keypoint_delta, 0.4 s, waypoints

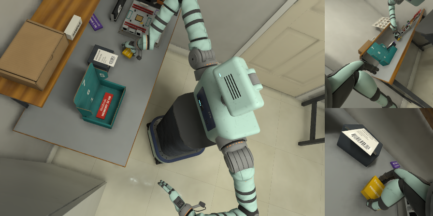R 7 1106 678, 0 100 0, -86 0 50, 52, tips 13 11 104, 18 77 107, 3 75 105. L 209 1007 -80, -34 89 28, 59 44 -67, 81, tips 13 11 103, 18 -89 104, 4 -89 106. Base. Camera 1961, 18 94 29, 98 -19 0

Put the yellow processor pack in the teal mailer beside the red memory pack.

R488450353487499510510499492t499510499i500499500m500491499 L500500499500500501501500501t500500500i500500500m500500500 B500500500
